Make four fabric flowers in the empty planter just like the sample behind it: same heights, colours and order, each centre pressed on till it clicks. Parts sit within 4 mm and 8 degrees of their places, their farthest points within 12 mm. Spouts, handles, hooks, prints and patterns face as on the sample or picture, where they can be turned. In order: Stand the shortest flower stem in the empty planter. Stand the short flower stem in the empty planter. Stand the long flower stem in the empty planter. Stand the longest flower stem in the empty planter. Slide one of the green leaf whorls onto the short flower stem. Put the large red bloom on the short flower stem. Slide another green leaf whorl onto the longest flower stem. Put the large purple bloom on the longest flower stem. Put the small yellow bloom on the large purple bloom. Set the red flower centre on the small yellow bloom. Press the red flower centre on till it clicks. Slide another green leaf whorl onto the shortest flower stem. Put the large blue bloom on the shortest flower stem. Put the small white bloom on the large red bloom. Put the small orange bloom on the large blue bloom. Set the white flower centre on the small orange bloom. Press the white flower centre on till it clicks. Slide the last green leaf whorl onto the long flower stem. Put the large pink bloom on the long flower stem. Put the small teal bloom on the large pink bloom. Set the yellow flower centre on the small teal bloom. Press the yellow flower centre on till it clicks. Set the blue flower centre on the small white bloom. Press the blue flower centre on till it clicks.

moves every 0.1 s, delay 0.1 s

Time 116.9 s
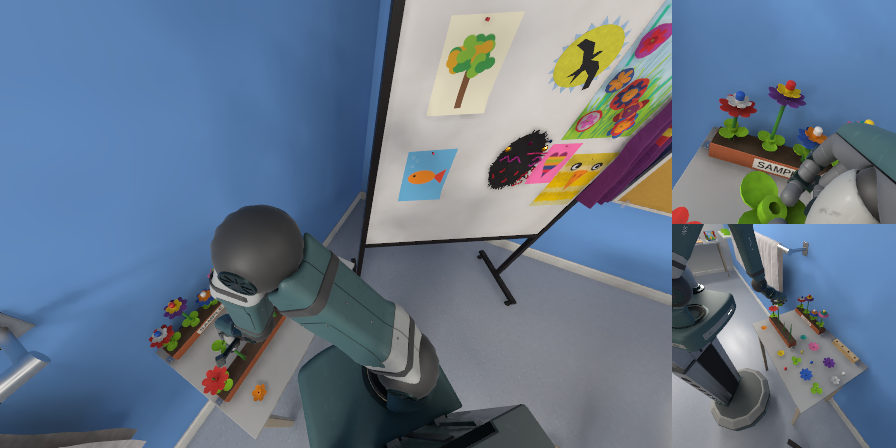C548 R415683294475593472427501568005t517532606i518561607m507544565e476551285

R492494518500504500500
R493496516500503500500
R496498510500502500500
hold
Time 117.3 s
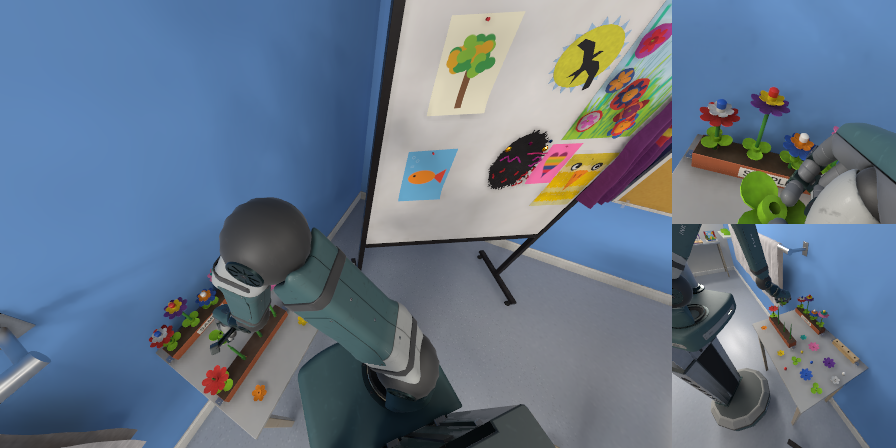C548 R412680300474593473430501571005t517532606i518561607m507544565e478550286

hold
hold
R502500497501499500500
R504501494502497499500
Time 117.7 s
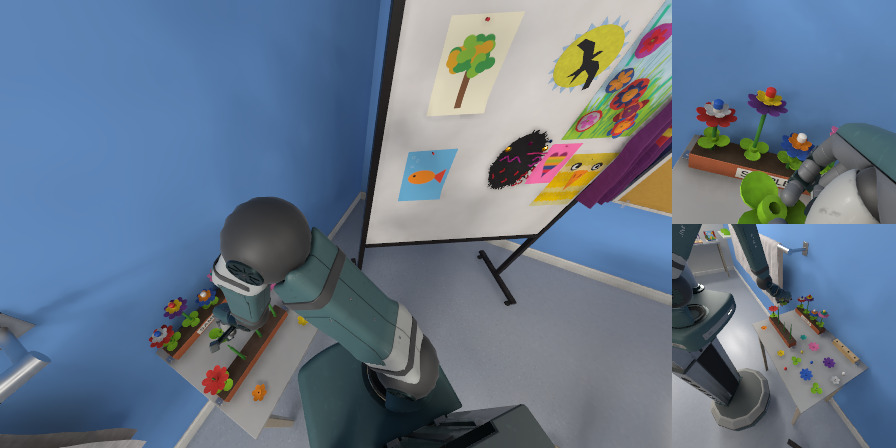C548 R412681301474593473430502571005t517532606i518561607m507544565e478550287

R505502492503494498500
R505502491504493497500
R504502492505492497500
R503502493506491497500
